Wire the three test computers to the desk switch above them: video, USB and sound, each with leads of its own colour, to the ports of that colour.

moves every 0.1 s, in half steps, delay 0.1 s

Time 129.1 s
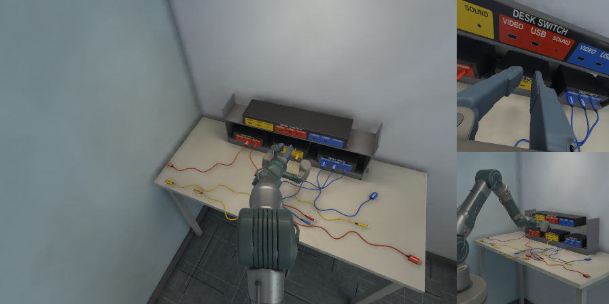C551 R535701413547533582587499451020e495615290

hold
hold
R492502489503506501503
R483506480505512502505
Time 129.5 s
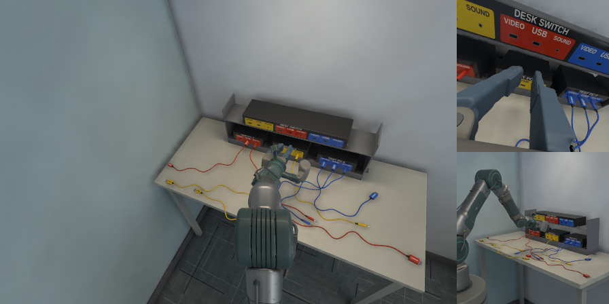C551 R535701413547533582587499451020e495615290

R468512472507520501500
R463516464507528500504
R456522458506534498500
R454522452507536496504
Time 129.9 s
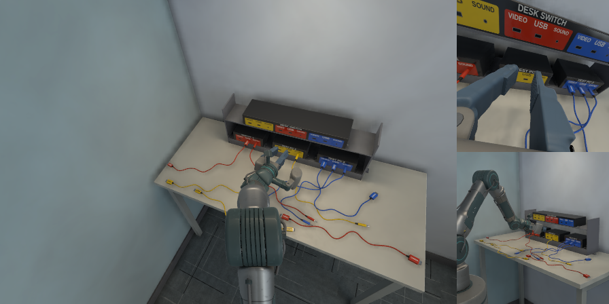C551 R529703408557530577580502440029e489616291

R453522453507538496500
R455520454507540495503
R456520454503540495500
R457520454503540495504
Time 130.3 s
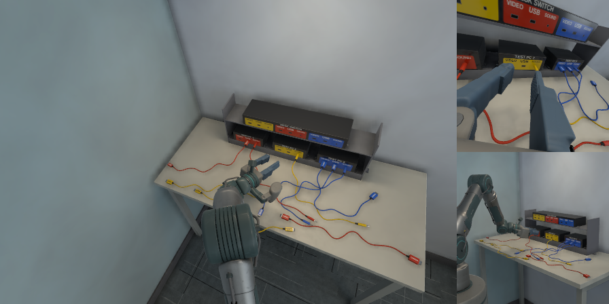C551 R519708399576525560561503421036e477622296

R460518455504540497500
R461518458503540497503
R462518459502540499500
R461518461502540502500
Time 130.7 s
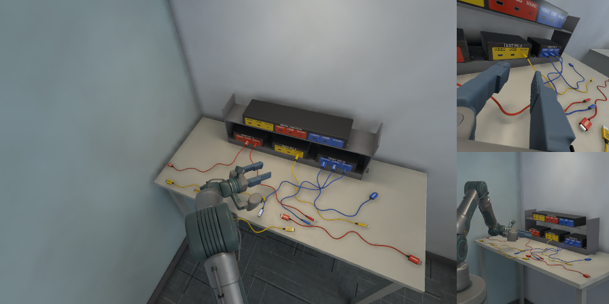C551 R510713390590521537537504407043e467631301

R462518461502538504500
R463516461502538506505
R466518461500538506500
R466516466499538508500
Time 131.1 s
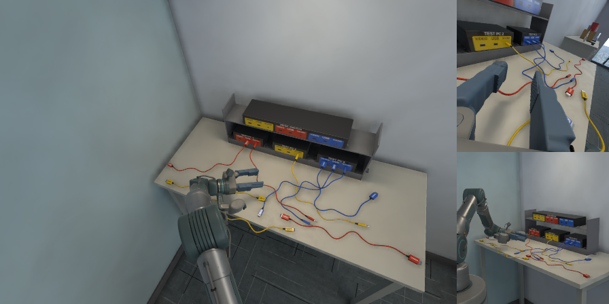C551 R502717382597524511510506401048e460640305

R468516467498536511500
R471512470496532511503
R477510475496526509500
R482508480498520507500
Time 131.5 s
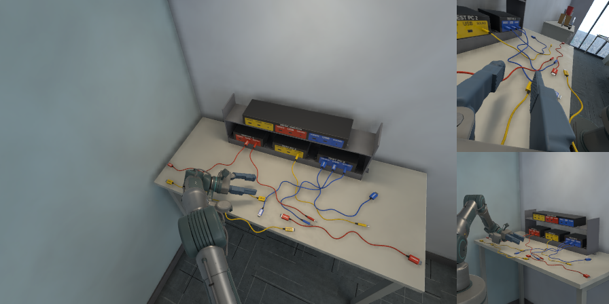C551 R495721376594530486484504401051e458649308

R485506483498516507500
R487504483498514507500
hold
R498498494
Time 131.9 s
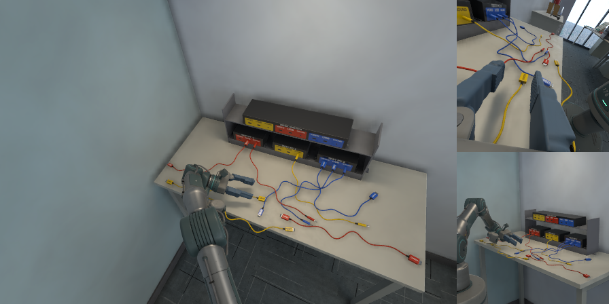C551 R491723372590535473471501404051e457654310

hold
hold
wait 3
R511500496500502500496
R524506495500504500484
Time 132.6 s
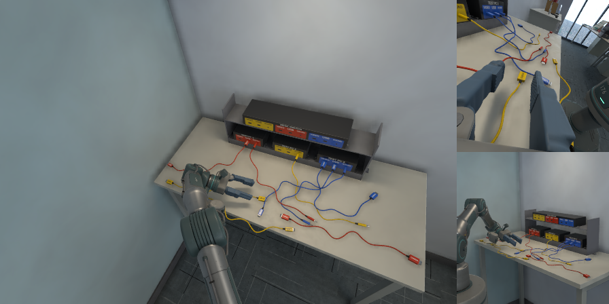C551 R491723372589535472470500405051e457654310

R538514494500504500500
R544518494500504500478
R542518494500504500500
R532518495
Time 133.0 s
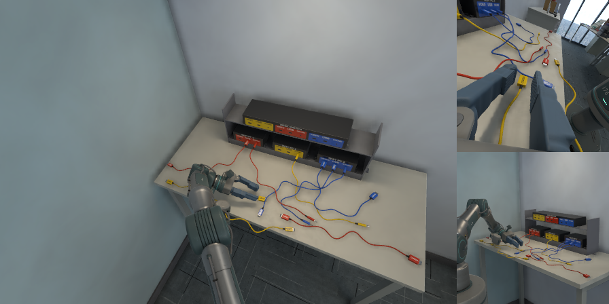C551 R497726371589535470468500405029e461655312

R518518498
R510518499
R506514498
R504510499
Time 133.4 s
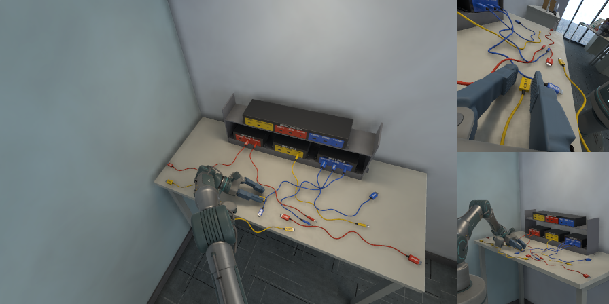C551 R502731371588535469467500406029e463657313

R501504497
hold
R499500498500500500472
hold
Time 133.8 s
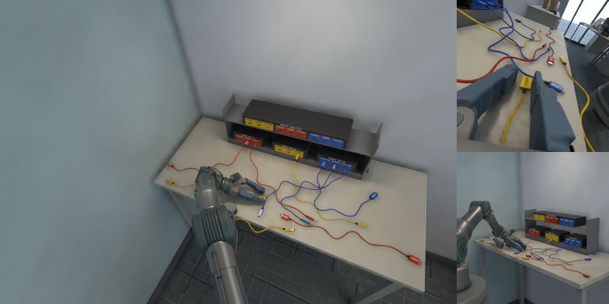C551 R502732371588535469467500406029e463658313

hold
hold
hold
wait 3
R488498502
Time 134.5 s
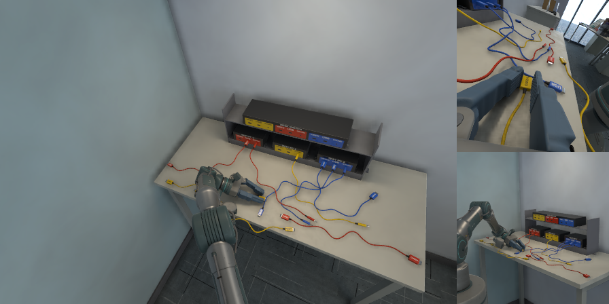C551 R502732371589534469466500406019e463658313

R477492506
R465476510
R469458513500496500500
R486450522500482500500
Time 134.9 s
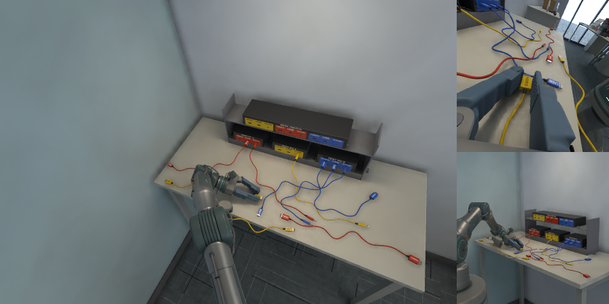C551 R497729373588535469467500406019e461660313

R508454531502470499500
R525468536502462499500
R532484540500460502500
R533494541500460502500
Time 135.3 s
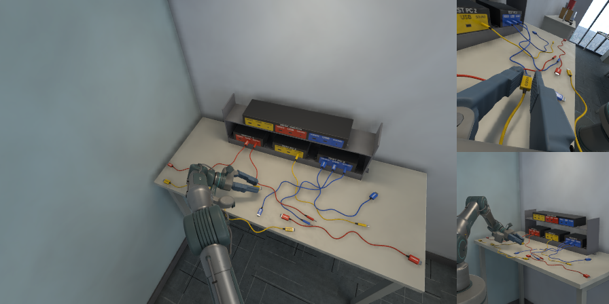C551 R499722380593534489488501401019e460651310

R534494541502460500500
R533494542502460500500
R532492542502460500500
R533492542500460502500
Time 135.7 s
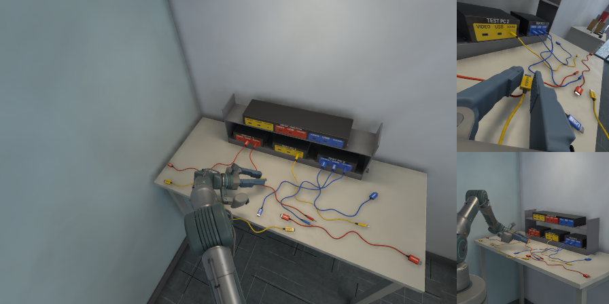C551 R506721390593534515516501401019e463641306

R533494541500460502500
R532494542502460501500
R531494540502458501500
R531494541502458501500
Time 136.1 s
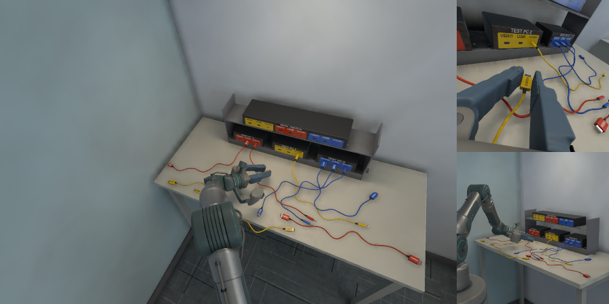C551 R513721399584534541544501410019e470634303

R531492540502460501500
R529494541502460501500
R529492539500460500500
R529492538502460501500
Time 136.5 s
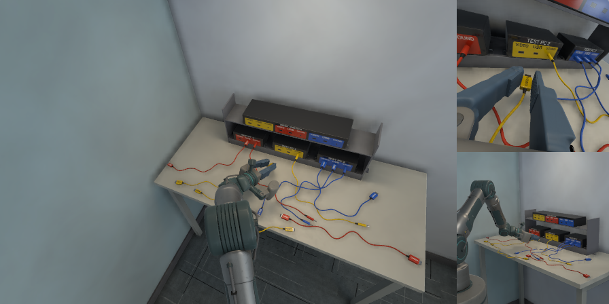C551 R519720408569534564568501426019e478628301

R527492536501462501500
R522496529500470500500
R517494523500476500500
R513494518503482500500
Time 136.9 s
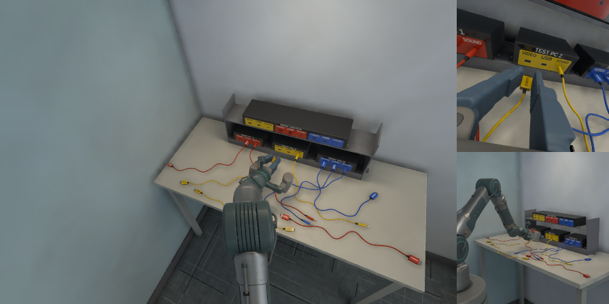C551 R524719415551535578583501445019e488626300

R511494512503486501500
R506496506500492500500
R503494501500496500500
hold
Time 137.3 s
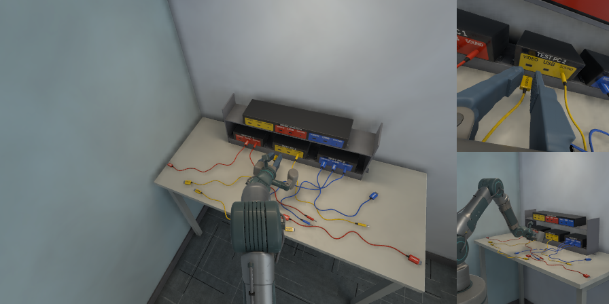C551 R525719418544534583588501452019e492626300

hold
hold
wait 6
R504496507
R508496516
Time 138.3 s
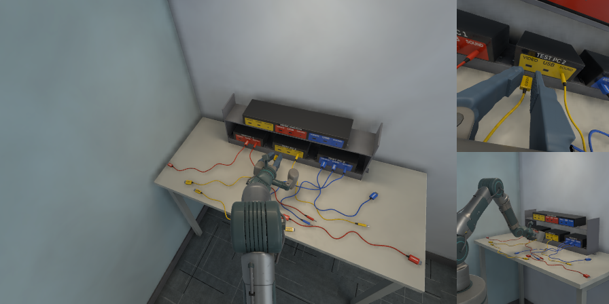C551 R526719418544534583588502453019e492626299

R510496524499500498500
R511494526
R510494522
R509494516
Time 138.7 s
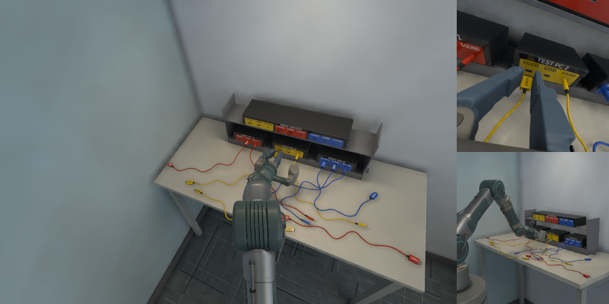C551 R527719422545534583588501452019e493628301

R508496509
R507496508
R506496506
R503496505502500499500
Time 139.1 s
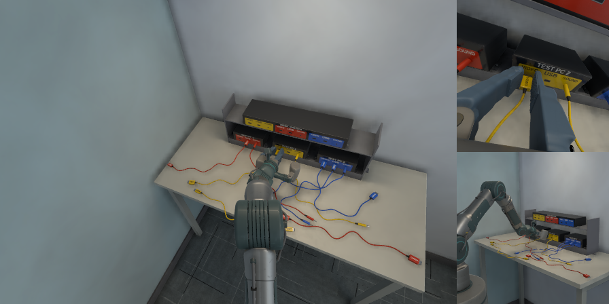C551 R529718425544535583588501453019e493630302

hold
hold
R508496509
R513496515503500498500
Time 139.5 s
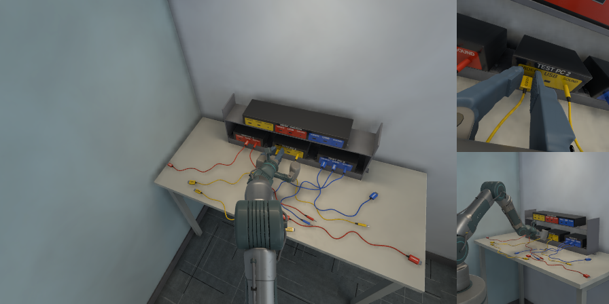C551 R529718425544534583588500453019e494630302

R518494520
R519494522
R519494522
R518494520
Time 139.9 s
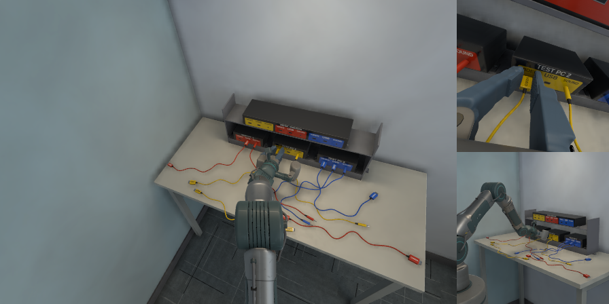C551 R529718426544533583588500453019e494632303

R511494512
R504496503501500502500
R501496497
R499496494
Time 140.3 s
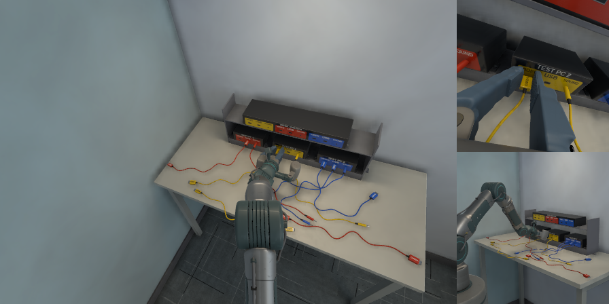C551 R529718426544533583588500453019e494631303

R499496494498500501500
hold
hold
R501496497500500500510
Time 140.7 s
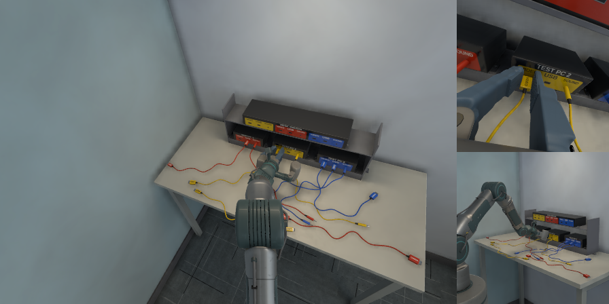C551 R529718426544533583588501453019e494630303

R502496499500500500506
hold
R501494497
R499484489498500501500
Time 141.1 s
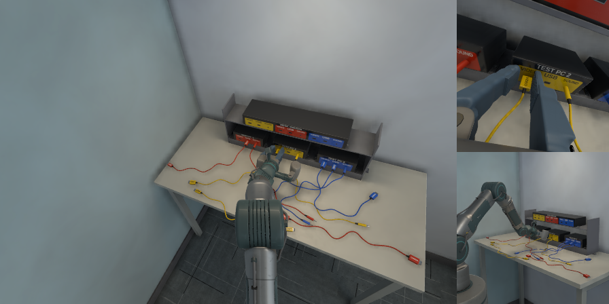C551 R529718426544533583588500453025e494631303

R497472479496498500500
R493458463487492498500
R490456451479486495503
R493470446472482495500
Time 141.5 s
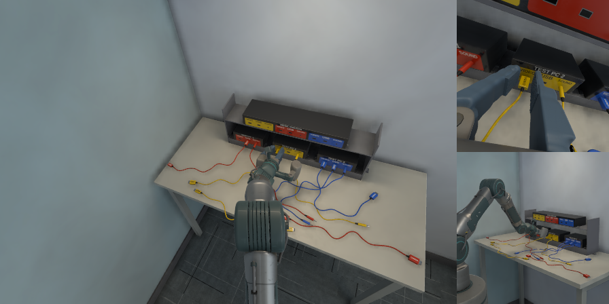C551 R528714422543537583589498455025e494625299

R500494447466480495505
R507508449466478496500
R505510448467476498500
R507512447470474499500
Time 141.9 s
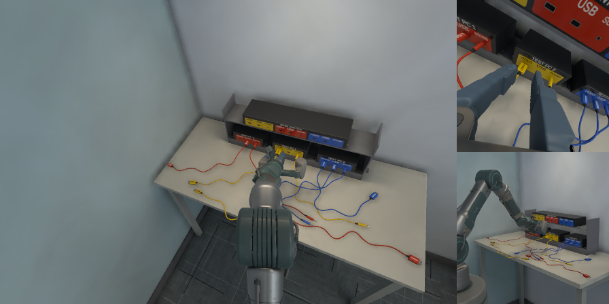C551 R528711412533553578594486470030e496615289

R505512448472472501504
R508514446472470502500
R507512444476468505500
R506514442477466506500
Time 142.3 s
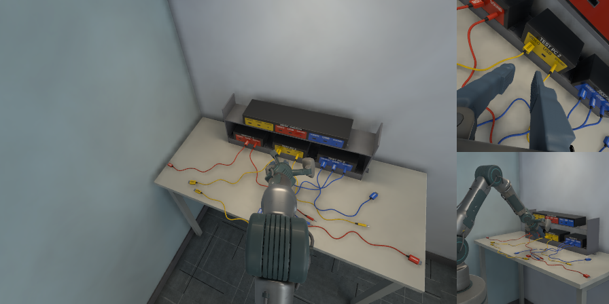C551 R529714402518569570598482492034e501610283

R505512442483464508505
R505512442486462509500
R504510443487462509500
R504508445490462512500
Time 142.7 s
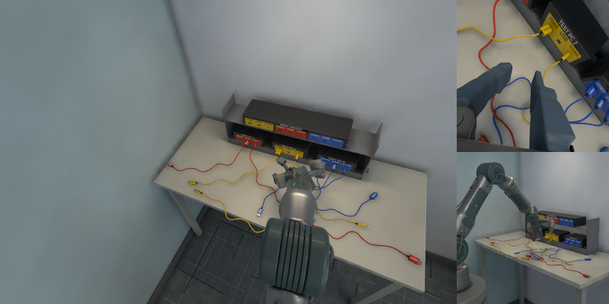C551 R530717390498578562597487520039e507607278

R503508446495462513504
R505508446500464515500
R503508446503464517500
R504506446506464519500
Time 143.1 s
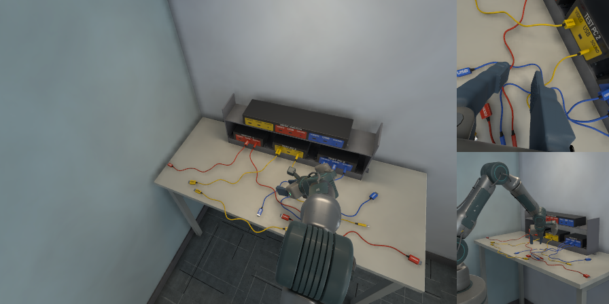C551 R531719379475579555589497545043e514608276

R504506446508466521504
R504506450515468522500
R503506451518472523500
R503504451520474523500
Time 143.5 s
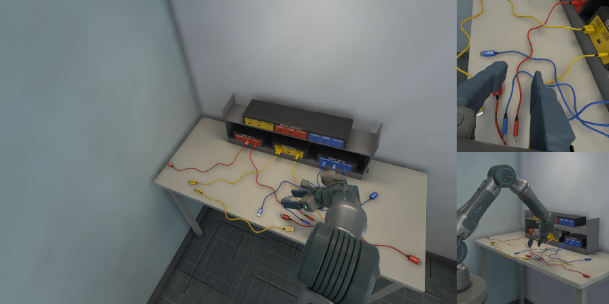C551 R532721368451571551575505566047e524612276

R502502452520476523504
R502502456522478523500
R503502460523482523500
R504502469519488518500
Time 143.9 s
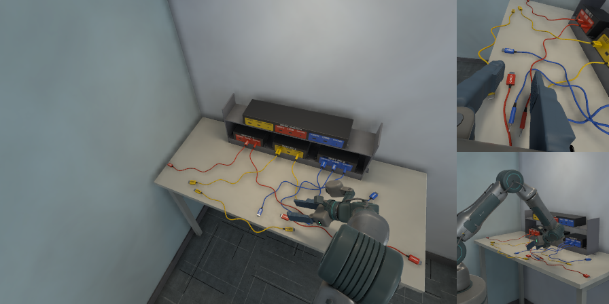C551 R532723358432554550562505579051e534618276

R500500476515492514500
R499498480513494513500
R501498482513494510500
R500498487509496506500
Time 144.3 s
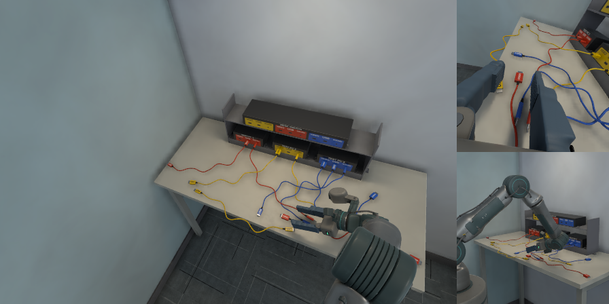C551 R533723353423539550555502583051e541624276

hold
hold
hold
hold
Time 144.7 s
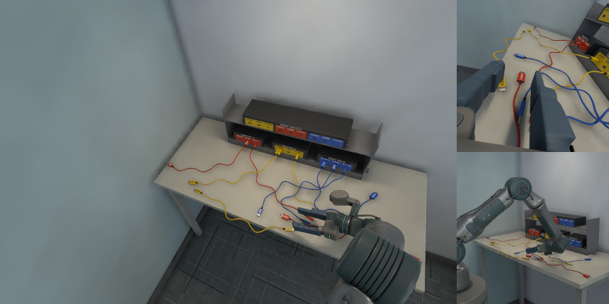C551 R533723351421535551554500584051e543625276

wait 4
R496498501
hold
hold
hold
R489502502500498500496
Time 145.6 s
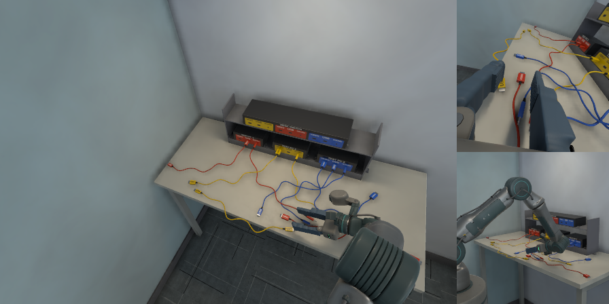C551 R533723352421535551554500584051e543625277

R477508505500498500484
R464518511500496500500
R456522514499494498484
R458524512499494498500
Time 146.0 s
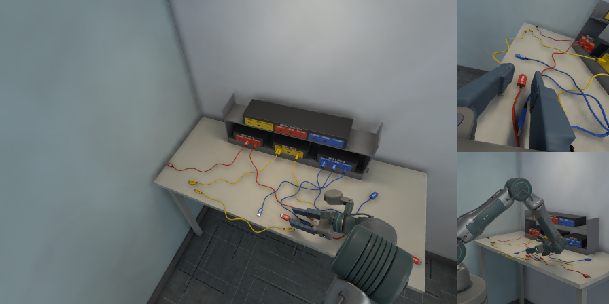C551 R528726353420535549552500585031e542626279

R468522508500496500500
R480520502500498500500
R490518499
R493516497
